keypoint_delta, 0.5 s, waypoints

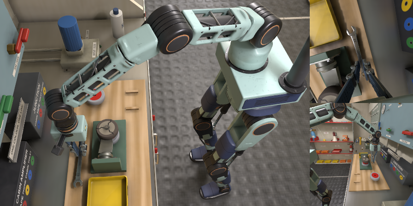R -251 965 468, 1 100 0, -100 1 -4, 12. Base. Camera 1010, 0 82 57, 100 0 0

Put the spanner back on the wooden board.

R500514500489500500511500500 B500500500
